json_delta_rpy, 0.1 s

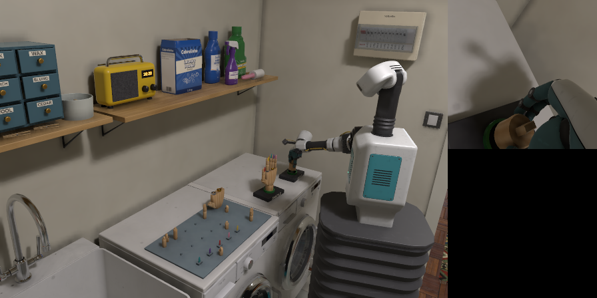R 297 -797 934, 0 0 -100, 34 -94 0, 37, tips 15 21 124, 24 72 125, 6 72 125, -11 43 56, -22 42 51. Base. Camera 219 1227 1761, 22 -91 -35, -97 -25 3

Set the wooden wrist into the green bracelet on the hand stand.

{"arm": {"position": {"x": 0.0, "y": 0.0, "z": -0.4}, "rotation": {"roll": -0.1, "pitch": 0.2, "yaw": 0.5}, "grip": 0.22}}
